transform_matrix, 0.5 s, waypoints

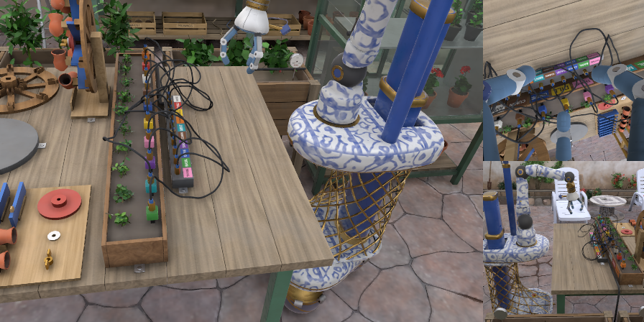R 427 71 293, 20 16 -97, 68 69 26, 70, tips 0 -43 145, 37 22 145, -37 22 146. Base. Camera 702 1088 805, -22 -74 -63, -97 22 9
matrix: -0.707 0.679 0.197 0.427 0.707 0.688 0.163 0.071 -0.025 0.255 -0.967 0.293; gripper: 0.070; thumb: 0.000 -0.043 0.145; index: 0.037 0.022 0.145; middle: -0.037 0.022 0.146
base: 0.000 0.000 0.000

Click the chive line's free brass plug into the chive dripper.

matrix: -0.814 0.561 0.150 0.402 0.580 0.790 0.199 0.078 -0.006 0.249 -0.968 0.297; gripper: 0.069; thumb: 0.000 -0.042 0.145
